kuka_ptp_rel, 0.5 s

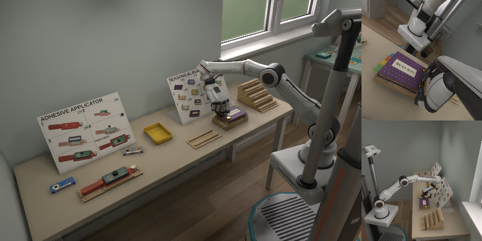R joints -32 48 56 -45 145 143, 528 317 58, 0 0 -100, -98 -20 0, 7, tips 25 46 154, 26 85 155, 9 64 89, -14 61 80, -31 59 72. Torso joints 378. Base. Camera -726 952 924, 80 -24 -54, -32 -95 -4

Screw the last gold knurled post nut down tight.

PTP_REL {A1 -9.32, A2 -5.18, A3 8.68, A4 -19.29, A5 -9.12, A6 -35.67}
GRIP(13.3)
SET_thumb({thumb_x 0.6, thumb_y -3.4, thumb_z 0.1})
SET_index({index_x -1.0, index_y 4.2, index_z 0.2})
SET_middle({middle_x 0.0, middle_y -2.0, middle_z 7.1})
SET_ring({ring_x 0.2, ring_y -3.4, ring_z 4.4})
SET_little({little_x 0.4, little_y -1.9, little_z 5.0})
